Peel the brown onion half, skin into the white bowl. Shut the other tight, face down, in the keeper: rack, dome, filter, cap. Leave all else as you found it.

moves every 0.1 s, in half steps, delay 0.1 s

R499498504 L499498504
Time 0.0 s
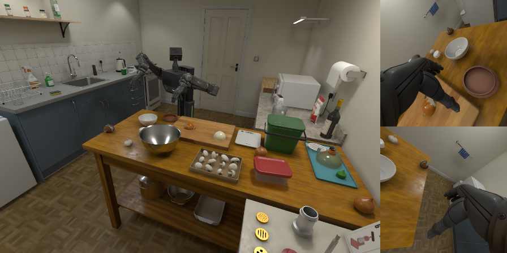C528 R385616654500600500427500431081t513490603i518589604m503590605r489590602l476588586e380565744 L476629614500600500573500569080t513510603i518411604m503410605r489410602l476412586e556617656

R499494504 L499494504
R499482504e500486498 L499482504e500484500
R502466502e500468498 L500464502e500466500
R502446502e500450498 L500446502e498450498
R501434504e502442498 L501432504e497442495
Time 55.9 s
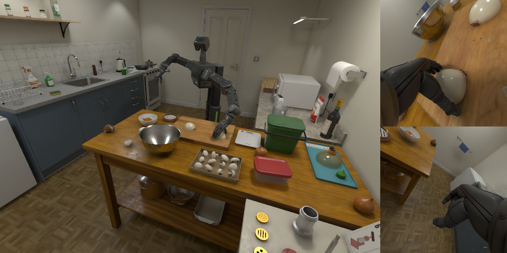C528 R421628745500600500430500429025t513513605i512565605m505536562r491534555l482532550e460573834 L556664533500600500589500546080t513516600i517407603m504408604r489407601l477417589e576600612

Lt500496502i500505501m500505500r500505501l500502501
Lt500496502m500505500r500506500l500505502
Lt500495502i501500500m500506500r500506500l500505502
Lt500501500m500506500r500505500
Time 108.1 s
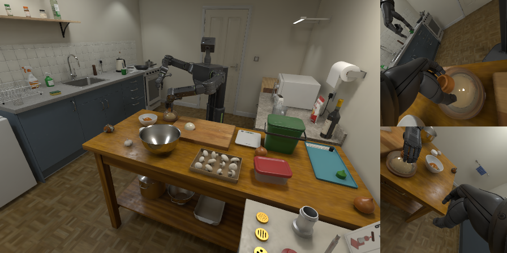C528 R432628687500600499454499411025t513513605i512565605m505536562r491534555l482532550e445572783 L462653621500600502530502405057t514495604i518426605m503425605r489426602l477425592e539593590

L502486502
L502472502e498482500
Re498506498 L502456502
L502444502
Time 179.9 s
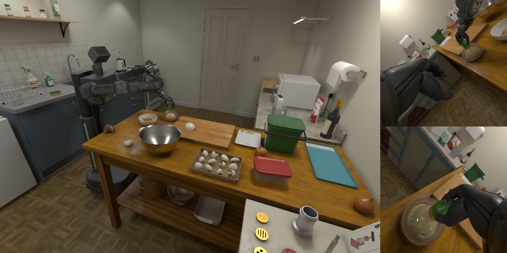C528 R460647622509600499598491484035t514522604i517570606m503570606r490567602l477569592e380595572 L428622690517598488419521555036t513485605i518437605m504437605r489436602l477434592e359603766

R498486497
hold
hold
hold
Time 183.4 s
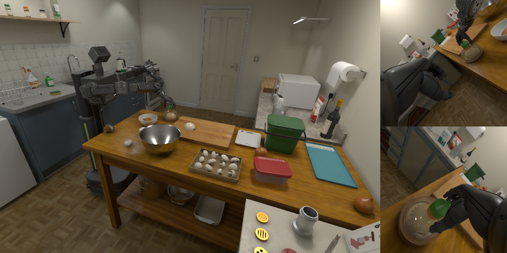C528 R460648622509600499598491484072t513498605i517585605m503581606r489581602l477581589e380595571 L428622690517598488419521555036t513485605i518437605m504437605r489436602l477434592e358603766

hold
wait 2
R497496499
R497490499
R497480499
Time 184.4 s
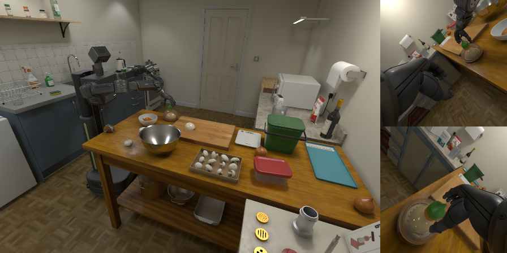C528 R460642622509600499598491484070t513498605i517581605m503581606r489581602l477581589e380592571 L428622690517598488419521555036t513485605i518437605m504437605r489436602l477434592e358603766

R445442476
R422448464
R400458453e451460422
R389466450e441448423
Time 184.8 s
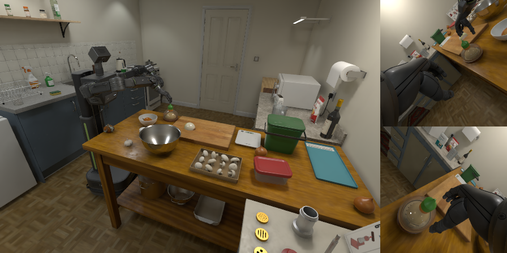C528 R451633618510600500598490484070t513498605i517581605m503581606r489581602l477581589e376587565 L428622690517598488419521555036t513485605i518437605m504437605r489436602l477434592e358603766

R393476453e438448431
R408484460e444456446
R429492469e455464466
R454496480e469470481
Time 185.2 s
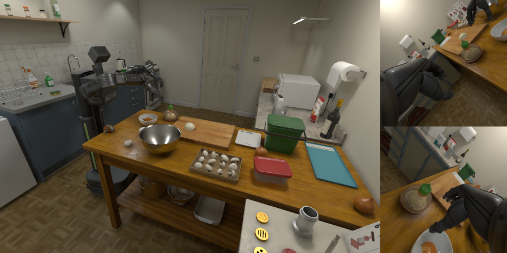C528 R435629611510599500598490484070t513498605i517581605m503581606r489581602l477581589e366579552 L428622690517598488419521555036t513485605i518437605m504437605r489436602l477434592e358603766

R475498489
hold
hold
hold
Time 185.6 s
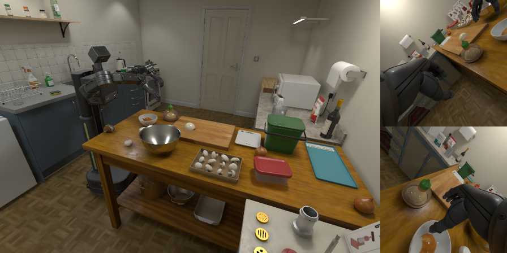C528 R431629609509600500598491484070t513498605i517581605m503581606r489581602l477581589e362575550 L428622690517598488419521555036t513485605i518437605m504437605r489436602l477434592e358603766

hold
hold
hold
hold
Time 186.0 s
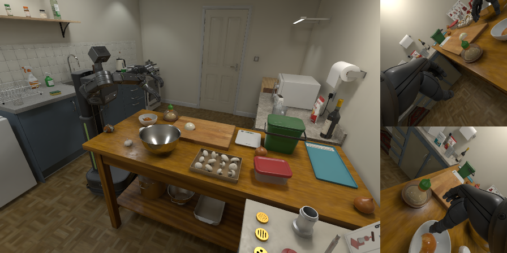C528 R431629609509600500598491484070t513498605i517581605m503581606r489581602l477581589e362575550 L428622690517598488419521555036t513485605i518437605m504437605r489436602l477434592e358603766

hold
hold
hold
hold
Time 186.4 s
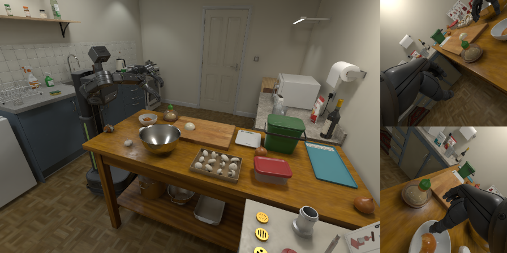C528 R431629609509600500598491484070t513498605i517581605m503581606r489581602l477581589e362575550 L428622690517598488419521555036t513485605i518437605m504437605r489436602l477434592e358603766

done
